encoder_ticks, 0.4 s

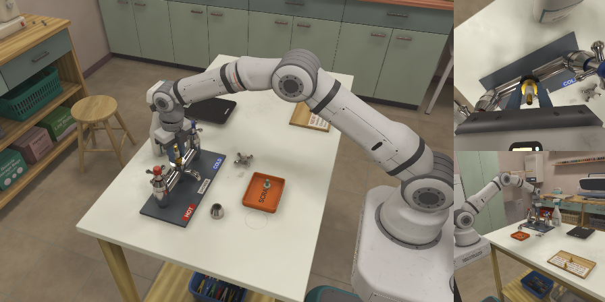R joints 1 53 64 0 62 -160, 751 -15 122, 1 0 -100, -36 -93 0, 30. Torso joints 580. Base. Camera 279 728 900, 28 -70 -66, -93 -36 -1
2061,2650,2779,2045,2757,231,30,580,0,0,2048

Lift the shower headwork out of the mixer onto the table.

2062,2596,2799,2045,2791,236,21,580,0,0,2048
